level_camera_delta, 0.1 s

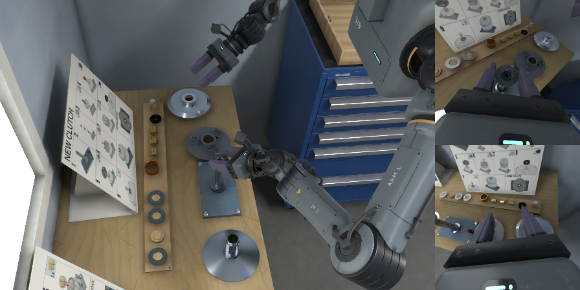R -29 872 1050, -74 57 -36, -44 0 90, 58. L 37 926 766, -66 54 52, 62 0 78, 49. Base. Camera 1073, 2 75 66, 100 -3 0

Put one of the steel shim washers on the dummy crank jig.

R500500500500500500500 L499503501500500500494 B500500500
